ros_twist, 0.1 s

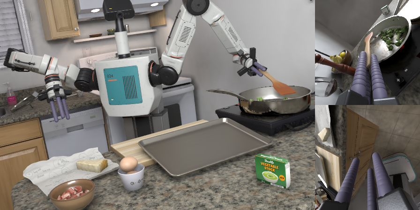R 504 -124 122, 32 30 -90, 28 -94 -22, 40. L 140 691 183, 86 44 -25, 28 -83 -49, 13. Camera 1677 731 424, -92 -33 -21, -31 94 -13

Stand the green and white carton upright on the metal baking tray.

right_twist: {linear: {x: 0.000, y: 0.000, z: 0.000}, angular: {x: 0.00, y: 0.00, z: 0.00}}
right_gripper: {position: 0.040}
left_twist: {linear: {x: -0.008, y: -0.004, z: -0.118}, angular: {x: -0.05, y: 0.11, z: 0.00}}
left_gripper: {position: 0.007}
